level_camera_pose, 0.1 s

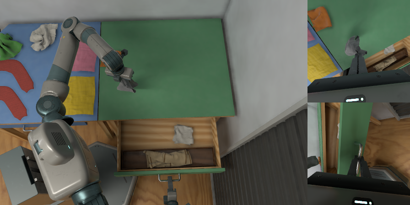R 105 1629 106, -2 61 79, 3 79 -61, 12. L -138 1311 577, 14 99 0, 95 -13 -28, 2. Base. Camera 2357, 1 94 34, 100 -1 0
R526907276498561579503579439012 L465828394514599500595487472002 B500500500

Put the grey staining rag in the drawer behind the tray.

R526908276498562579502579438006 L463834402503600501597497475000
